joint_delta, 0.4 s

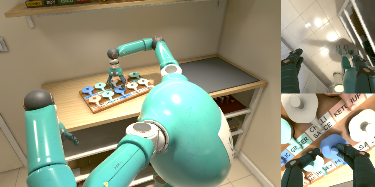R joints 111 91 -78 114 -77 86 30, 460 -303 921, 0 1 -100, -95 -31 0, 42, tips 0 -30 145, 12 29 147, -12 30 147. L joints 115 115 -57 127 -57 105 -45, 323 359 1056, 1 0 -100, 0 -100 0, 126, tips 0 75 145, 12 -74 147, -12 -74 147. Torso joints 391. Base. Camera -83 639 1578, 31 -77 -56, -94 -35 -4

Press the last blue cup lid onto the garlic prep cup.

R498509501510501499501500t500500500m500500500 B500500500
